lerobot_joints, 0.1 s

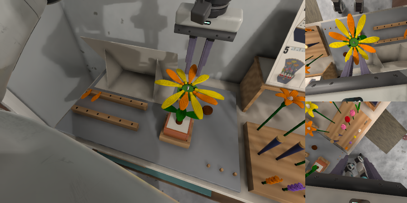R joints 133 68 -104 120 -63 104 104, 335 -300 1103, 0 0 -100, -77 -64 0, 63. L joints 111 24 -96 88 -76 92 -108, 500 94 1062, 10 2 -99, -16 99 0, 21. Torso joints 367. Base. Head 28 50. Camera 138 36 1331, 56 30 -77, 47 -88 0
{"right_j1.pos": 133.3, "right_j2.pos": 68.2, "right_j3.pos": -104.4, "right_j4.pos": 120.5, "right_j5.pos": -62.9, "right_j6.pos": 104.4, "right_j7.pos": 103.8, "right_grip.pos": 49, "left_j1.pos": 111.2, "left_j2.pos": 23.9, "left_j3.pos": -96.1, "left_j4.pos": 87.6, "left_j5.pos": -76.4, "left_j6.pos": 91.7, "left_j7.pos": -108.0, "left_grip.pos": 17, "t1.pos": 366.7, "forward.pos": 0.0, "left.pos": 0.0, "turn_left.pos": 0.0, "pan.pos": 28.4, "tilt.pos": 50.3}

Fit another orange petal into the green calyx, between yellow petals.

{"right_j1.pos": 133.3, "right_j2.pos": 68.2, "right_j3.pos": -104.4, "right_j4.pos": 120.5, "right_j5.pos": -62.9, "right_j6.pos": 104.4, "right_j7.pos": 103.8, "right_grip.pos": 49, "left_j1.pos": 111.0, "left_j2.pos": 24.0, "left_j3.pos": -96.2, "left_j4.pos": 87.8, "left_j5.pos": -76.6, "left_j6.pos": 91.5, "left_j7.pos": -107.9, "left_grip.pos": 0, "t1.pos": 366.7, "forward.pos": 0.0, "left.pos": 0.0, "turn_left.pos": 0.0, "pan.pos": 28.3, "tilt.pos": 50.3}
